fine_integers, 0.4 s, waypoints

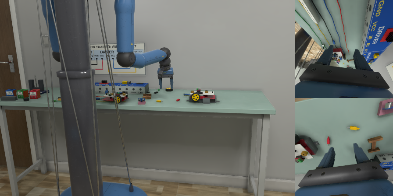R 389 -356 899, 25 0 -97, -4 100 -1, 59. L 468 223 954, -8 -45 -89, 93 -35 9, 65. Base. Camera -1344 -645 1270, 94 23 -24, 23 -97 -3
38939,-35606,89927,-597,28841,-82,5947,46779,22326,95426,22866,15578,-4732,6480,0,0,0

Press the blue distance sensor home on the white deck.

31519,-21433,87021,-999,30830,9,5947,46785,22312,95429,22863,15577,-4727,6480,-18,2,-6
